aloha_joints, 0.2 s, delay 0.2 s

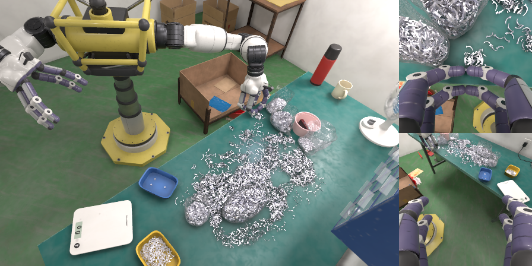R joints 71 37 -32 127 -84 89 -87, 548 -86 248, 19 72 -67, 98 -19 7, 202, tips 29 -117 235, 29 116 235, -29 116 235, -29 -116 235. L joints -52 62 76 130 -103 105 -42, 359 806 -9, 20 15 -97, 62 -78 0, 2, tips 29 14 210, 29 -14 210, -29 -11 212, -29 11 212. Torso joints 385. Camera 1264 374 953, -61 9 -79, 6 100 6
[-0.902, 1.085, 1.322, 2.268, -1.790, 1.837, -0.726, 0.01, 0.029, 0.014, 0.210, 0.029, -0.014, 0.210, -0.029, -0.011, 0.212, -0.029, 0.011, 0.212, 1.238, 0.643, -0.553, 2.211, -1.471, 1.549, -1.524, 1.00, 0.029, -0.117, 0.235, 0.029, 0.116, 0.235, -0.029, 0.116, 0.235, -0.029, -0.116, 0.235, 0.385]

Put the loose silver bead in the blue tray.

[-0.901, 1.088, 1.321, 2.266, -1.786, 1.839, -0.724, 0.00, 0.029, 0.011, 0.210, 0.029, -0.010, 0.209, -0.029, -0.005, 0.208, -0.029, 0.006, 0.208, 1.238, 0.643, -0.553, 2.210, -1.471, 1.550, -1.524, 1.00, 0.029, -0.117, 0.235, 0.029, 0.116, 0.235, -0.029, 0.116, 0.235, -0.029, -0.116, 0.235, 0.385]
